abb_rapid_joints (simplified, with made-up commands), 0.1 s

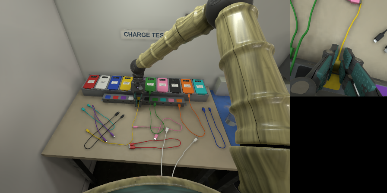R joints 117 15 30 92 -33 -55 48, 726 -91 844, -31 7 -95, 26 96 -1, 14. Torso joints 644. Base. Camera 126 -15 1496, 70 -14 -70, -19 -98 0
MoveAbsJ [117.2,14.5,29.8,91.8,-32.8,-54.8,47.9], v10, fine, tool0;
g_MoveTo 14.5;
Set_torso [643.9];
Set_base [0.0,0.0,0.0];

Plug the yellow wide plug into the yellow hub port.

MoveAbsJ [117.8,14.1,29.1,92.0,-33.8,-52.5,48.7], v80, fine, tool0;
g_MoveTo 0.0;
Set_base [0.1,0.0,0.0];
